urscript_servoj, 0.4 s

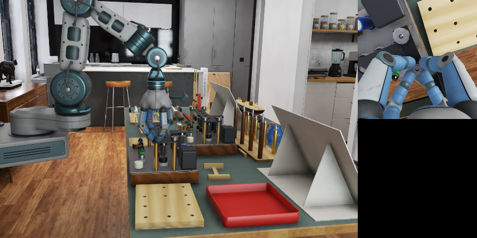R joints 51 -24 -1 133 0 48 154, 407 -247 180, 0 0 -100, -100 1 0, 16, tips 0 -18 156, 18 0 157, 0 17 157, -18 0 157. Torso joints 592. Base. Camera -113 -1197 470, 53 82 -21, 84 -54 2
servoj([0.8857, -0.4264, -0.0114, 2.3158, -0.0046, 0.8362, 2.6959])
rq_move(229)
set_thumb([0.000, -0.018, 0.156])
set_index([0.018, 0.000, 0.157])
set_middle([0.000, 0.017, 0.157])
set_ring([-0.018, 0.000, 0.157])
set_torso([0.592])
set_base([0.000, 0.000, 0.0000])

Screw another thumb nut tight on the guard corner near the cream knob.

servoj([0.8867, -0.4266, -0.0107, 2.3170, -0.0064, 0.8332, 2.6945])
rq_move(213)
set_thumb([0.000, -0.024, 0.156])
set_index([0.024, 0.000, 0.157])
set_middle([0.000, 0.023, 0.156])
set_ring([-0.024, 0.000, 0.157])
set_base([0.000, 0.000, -0.0003])
